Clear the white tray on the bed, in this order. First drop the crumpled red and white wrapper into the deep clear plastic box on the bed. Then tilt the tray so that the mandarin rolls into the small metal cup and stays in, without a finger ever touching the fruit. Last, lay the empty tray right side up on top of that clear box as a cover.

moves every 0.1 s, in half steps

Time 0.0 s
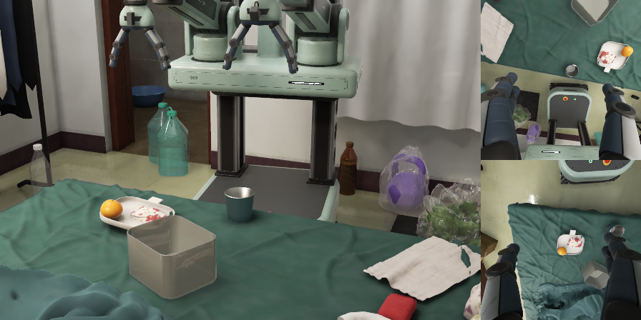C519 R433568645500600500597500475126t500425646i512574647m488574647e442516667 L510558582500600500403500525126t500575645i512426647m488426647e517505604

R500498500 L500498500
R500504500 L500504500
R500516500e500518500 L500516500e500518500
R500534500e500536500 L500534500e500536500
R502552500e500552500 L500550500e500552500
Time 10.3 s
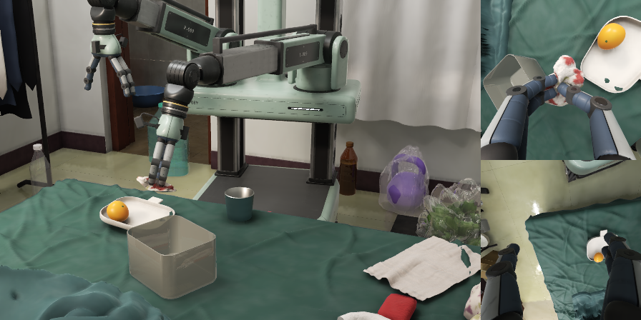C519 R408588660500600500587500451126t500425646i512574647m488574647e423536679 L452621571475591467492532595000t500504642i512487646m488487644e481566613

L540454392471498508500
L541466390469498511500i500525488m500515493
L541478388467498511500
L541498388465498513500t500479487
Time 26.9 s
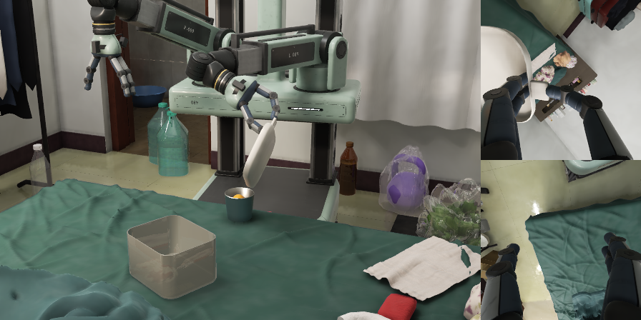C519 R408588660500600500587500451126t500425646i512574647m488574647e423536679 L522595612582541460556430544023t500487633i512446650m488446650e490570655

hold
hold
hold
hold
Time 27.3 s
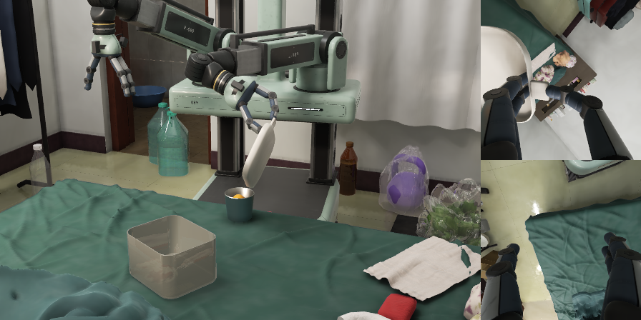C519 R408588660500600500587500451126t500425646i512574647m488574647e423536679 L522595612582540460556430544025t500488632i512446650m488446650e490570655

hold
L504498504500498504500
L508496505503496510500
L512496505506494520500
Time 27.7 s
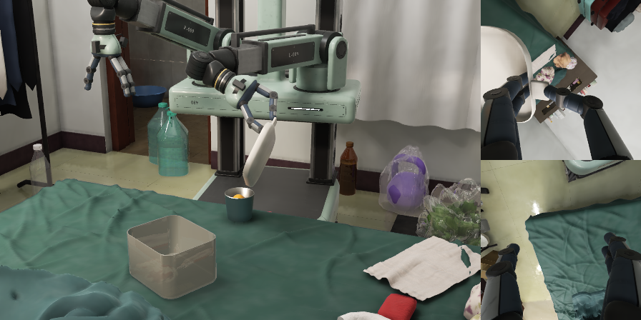C519 R408588660500600500587500451126t500425646i512574647m488574647e423536679 L523595613581544461558431544022t500485631i512446650m488446650e490569655

L514498501508492529500
L509502489509490537500
L500508474509488539500
L489512459509488541500
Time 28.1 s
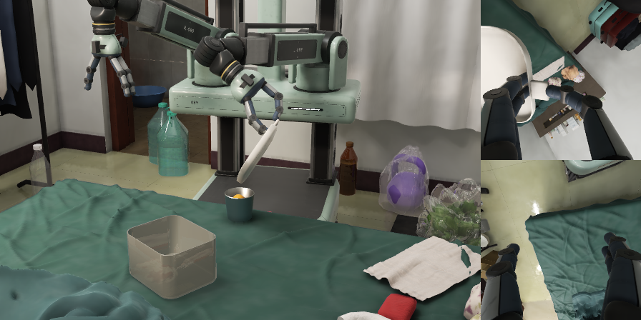C519 R408588660500600500587500451126t500425646i512574647m488574647e423536679 L524596611572562469569442544023t500487633i512446650m488446650e495561650

L478518446507488542500
L469522434508488544500
L462526423506488544500
L453530415506488544500
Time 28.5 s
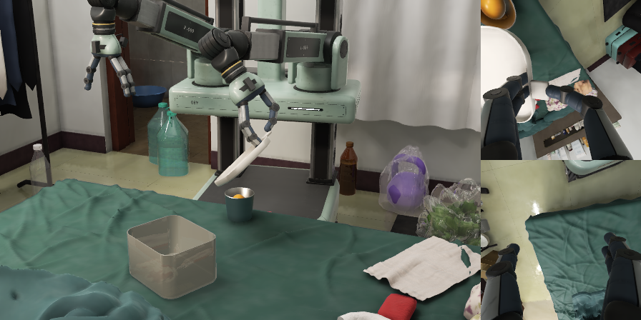C519 R408588660500600500587500451126t500425646i512574647m488574647e423536679 L518601599555580477578460548025t500488632i512446650m488446650e498556636

L447534410506490544500
L442538404504490544500
L440542402502488544500
L438544403501488542500
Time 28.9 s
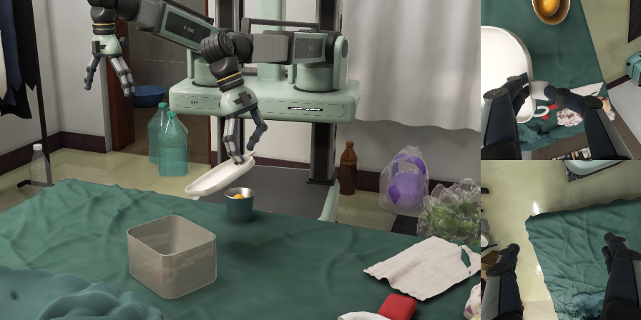C519 R408588660500600500587500451126t500425646i512574647m488574647e423536679 L507608582534592483582480553022t500485631i512446650m488446650e498554617

L436546403501488542500
L436548405500490544500
L438550409498490544500
L443552418498488544500
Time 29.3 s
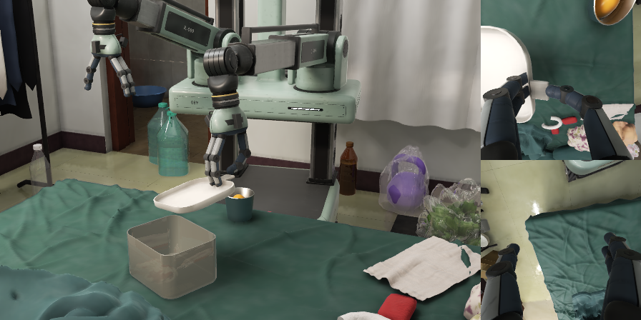C519 R408588660500600500587500451126t500425646i512574647m488574647e423536679 L495617566510598485581501558023t500487633i512446650m488446650e499558599

L446552426498488544500
L453548438497488542500
L460546449495490539500
L473534464494492531500
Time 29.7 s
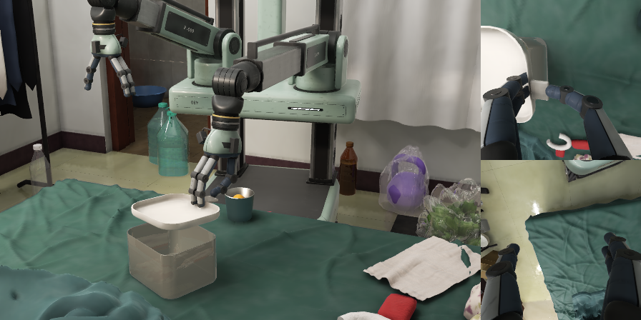C519 R408588660500600500587500451126t500425646i512574647m488574647e423536679 L486626554487598483574521564025t500488632i512446650m488446650e503566588

L484524479496494522500
L493510491
L498504498
hold
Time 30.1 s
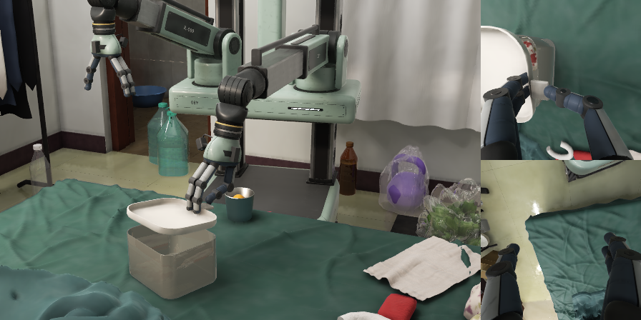C519 R408588660500600500587500451126t500425646i512574647m488574647e423536679 L484628552480596482571527565022t500485631i512446650m488446650e505569587

hold
hold
hold
hold
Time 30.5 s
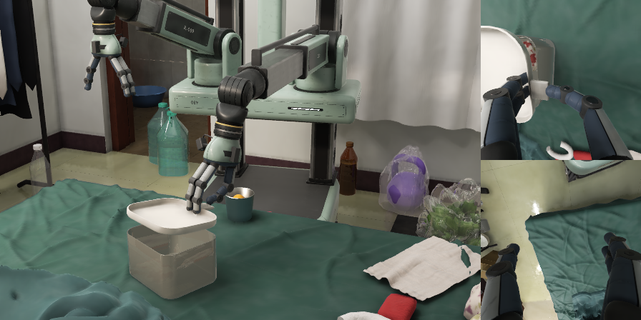C519 R408588660500600500587500451126t500425646i512574647m488574647e423536679 L484629553480596481571527565024t500487632i512446650m488446650e505570587

L500504500500500502500
L500508502502498502500
L500516502
L500520502
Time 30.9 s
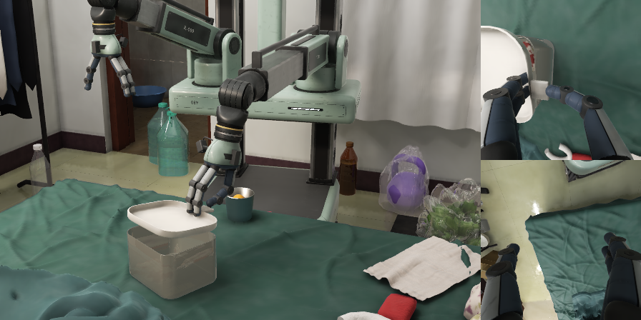C519 R408588660500600500587500451126t500425646i512574647m488574647e423536679 L484631553480596482570527566025t500488632i512446650m488446650e506571587

L500520502
L500516502
L500510502
L500506500
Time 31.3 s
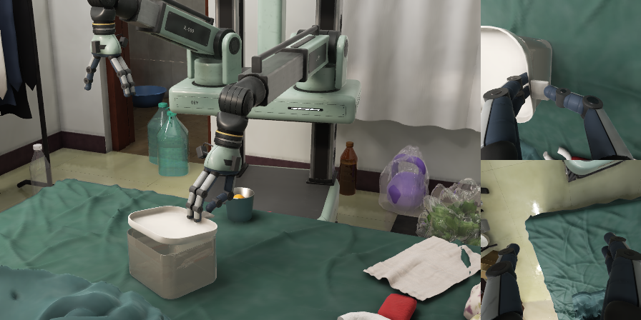C519 R408588660500600500587500451126t500425646i512574647m488574647e423536679 L484634553480596482570527566022t500485631i512446650m488446650e506574587

L500502500
hold
hold
hold
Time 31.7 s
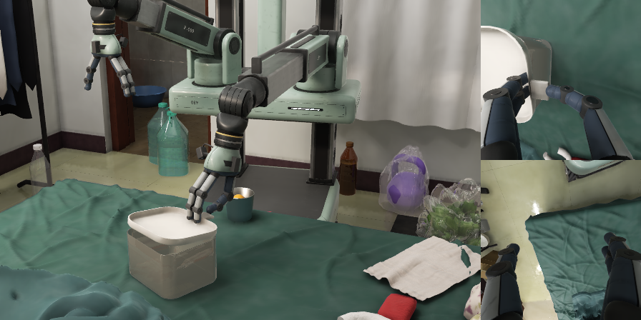C519 R408588660500600500587500451126t500425646i512574647m488574647e423536679 L484634553480596482570527566023t500487633i512446650m488446650e506574587

hold
Lt500501501i500494500m500494500
Li500490499m500490499
Lt500502501i500489499m500489499
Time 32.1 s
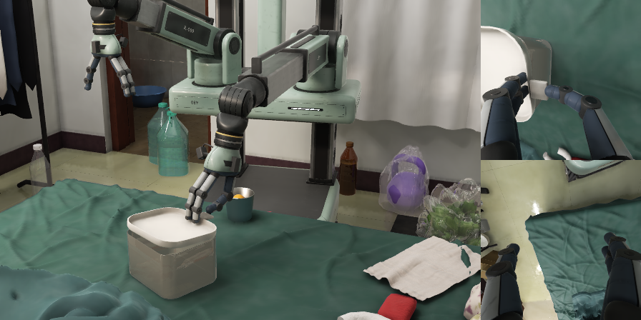C519 R408588660500600500587500451126t500425646i512574647m488574647e423536679 L484634553480596482570527566029t500487632i512440649m488440649e506574587

hold
Li500501499m500501499
Li500503499m500503499
Li500502499m500502499
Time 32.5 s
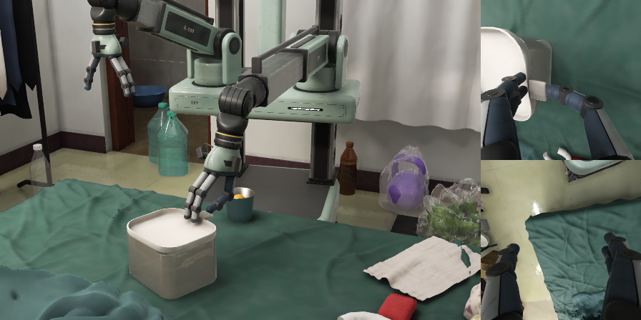C519 R408588660500600500587500451126t500425646i512574647m488574647e423536679 L484634553480596482570527566031t500487633i512439648m488439648e506574587

Li500503499m500502499
Li500502499m500502499
Li500502499m500502499
hold
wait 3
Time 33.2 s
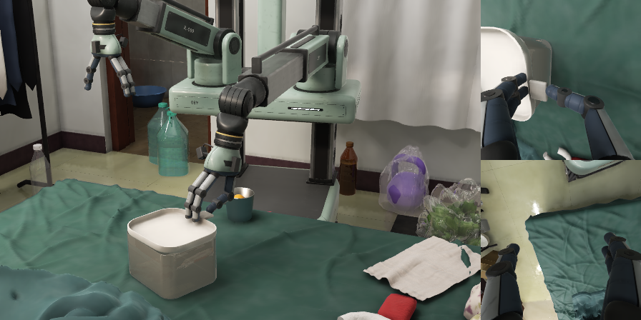C519 R408588660500600500587500451126t500425646i512574647m488574647e423536679 L484634553480596482570527566029t500487632i512441647m488441647e506574587

Lt500515508i500519500m500519500
L500496500t500552514i500507499m500508499
L500494500t500564512i500498499m500498499
L500488500t500554505
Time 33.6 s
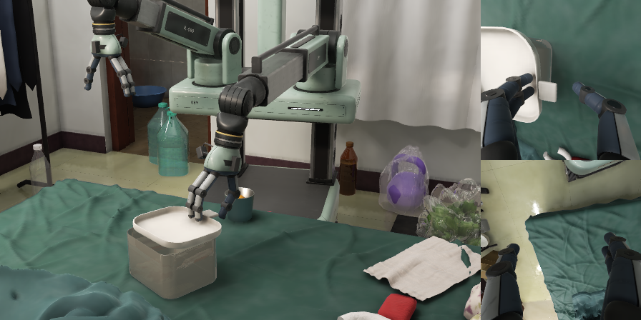C519 R408588660500600500587500451126t500425646i512574647m488574647e423536679 L484634553480596482570527566060t500527646i512449647m488450647e506574587

L502476500t500533499m500492500
L502458502502500500500t500515498i500497500
L509434511t500506499
L516418523
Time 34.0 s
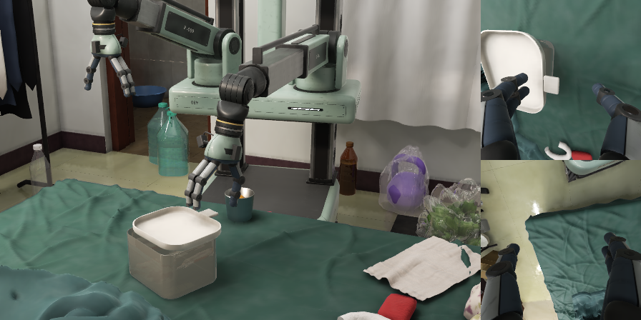C519 R408588660500600500587500451126t500425646i512574647m488574647e423536679 L485626554480596483570526566100t500559645i512442646m488442647e506569587

L527410538
L536414549
L543424557
L543438559
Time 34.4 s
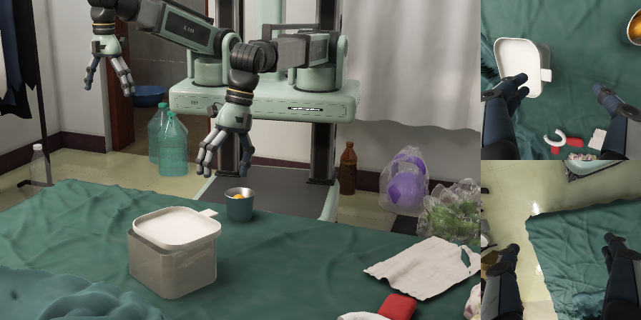C519 R408588660500600500587500451126t500425646i512574647m488574647e423536679 L491611563480596483570526566100t500559645i512442646m488442647e511556595

L536456549
L525470536
L514486519
hold
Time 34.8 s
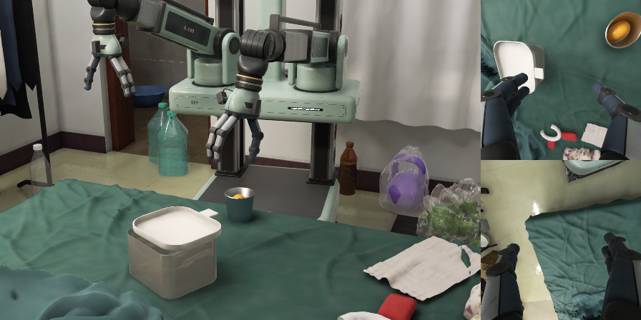C519 R408588660500600500587500451126t500425646i512574647m488574647e423536679 L495606569480596483570526566100t500559645i512442646m488442647e516551602

hold
L500498500
hold
L500500500
L502510498
L504526496
L507552489498500498500
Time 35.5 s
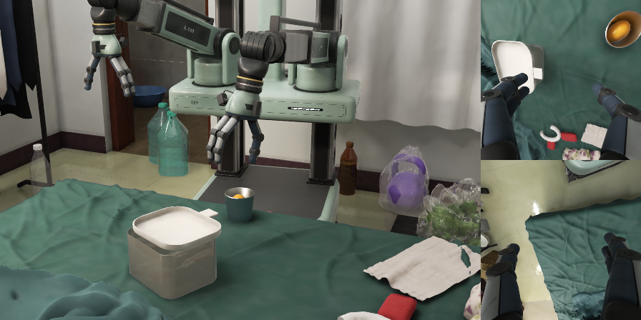C519 R408588660500600500587500451126t500425646i512574647m488574647e423536679 L496608568480597483570526566100t500559645i512442646m488442647e516552602

L511576485
L513592481498502498500
L513594481
L511584483
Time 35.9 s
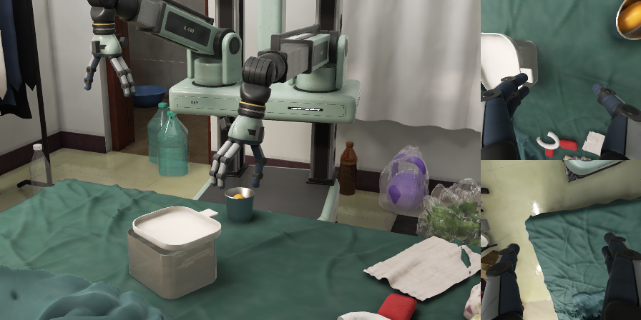C519 R408588660500600500587500451126t500425646i512574647m488574647e423536679 L497623565481597482571526565100t500559645i512442646m488442647e517565600

L509570485
L503552488
L495536490
L489518489
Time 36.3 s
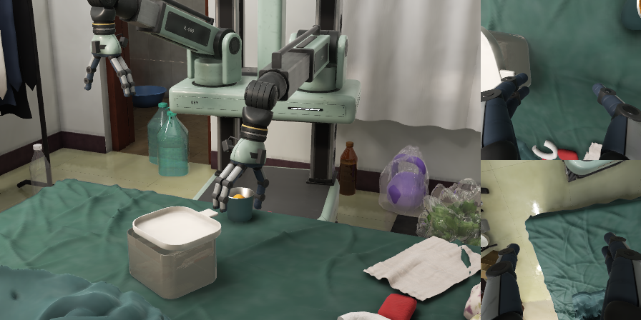C519 R408588660500600500587500451126t500425646i512574647m488574647e423536679 L498634563481596482571526565100t500559645i512442646m488442647e518574598

L487508487500502500500
L489502483
L489498483
L491498485500502500500
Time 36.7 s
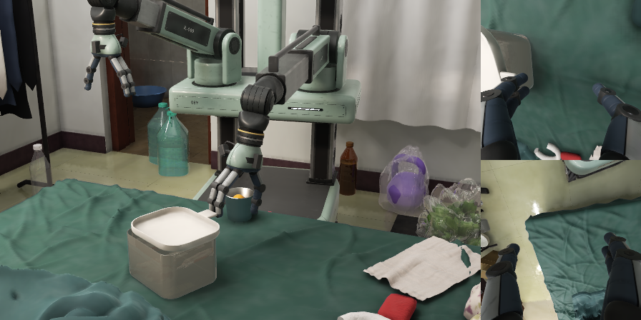C519 R408588660500600500587500451126t500425646i512574647m488574647e423536679 L496635560481597482572526565100t500559645i512442646m488442647e516575595

L491498487
L493498491
L495498492
hold
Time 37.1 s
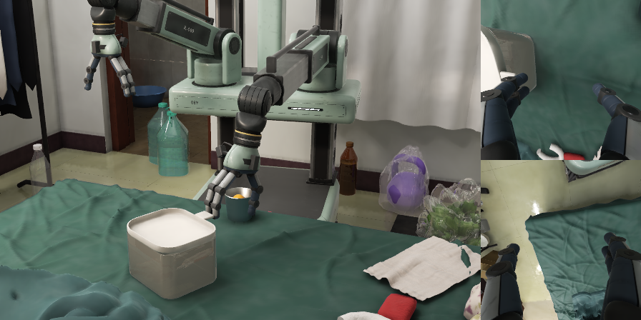C519 R408588660500600500587500451126t500425646i512574647m488574647e423536679 L495635558481597483572526564100t500559645i512442646m488442647e515575593

hold
hold
L506498506
L513494513
